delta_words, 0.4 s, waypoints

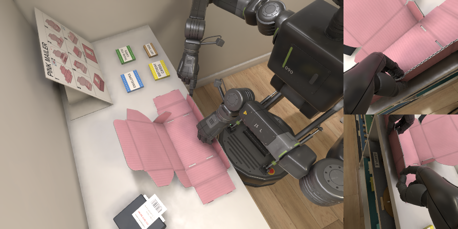R 51 728 579, 2 100 8, -27 8 -96, 0, tips 33 78 94, 29 110 121, 6 40 64, -10 38 59, -22 37 54. L 105 756 352, 12 99 5, 91 -13 39, 0, tips 15 -40 124, 21 -53 124, 4 -53 123, -12 -53 121, -27 -52 109. Base. Camera 781, -4 86 50, 100 5 0

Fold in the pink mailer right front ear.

R left 32 up 4 near 55 tipaway 5 tipright 1t500500500i499499500m500500500r500500500l500500500 L down 5 tipaway 0t502476489i499513494m500506497r500503499l500499500 B500500500
